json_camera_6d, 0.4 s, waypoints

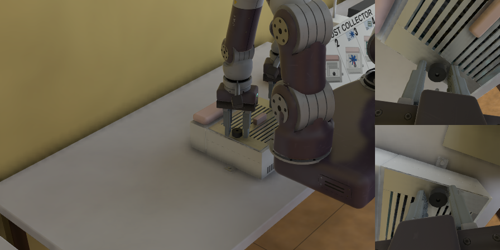R 253 -60 1697, 3 86 51, 97 10 -23, 36. L 126 14 1581, 3 86 51, 97 10 -24, 36. Base. Camera 924, -4 -86 -51
{"right": {"position": [0.253, -0.060, 1.697], "rotation": [0.247, -0.500, 0.830, 0.968, 0.099, -0.229], "gripper": 0.036}, "left": {"position": [0.126, 0.014, 1.581], "rotation": [0.259, -0.503, 0.825, 0.965, 0.104, -0.240], "gripper": 0.036}, "base": [0.000, 0.000, 0.000]}

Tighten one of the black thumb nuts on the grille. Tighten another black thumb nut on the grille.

{"right": {"position": [0.254, -0.060, 1.697], "rotation": [-0.625, -0.381, 0.682, 0.780, -0.338, 0.526], "gripper": 0.036}, "left": {"position": [0.125, 0.014, 1.581], "rotation": [-0.614, -0.385, 0.689, 0.789, -0.342, 0.511], "gripper": 0.036}, "base": [0.000, 0.000, 0.000]}
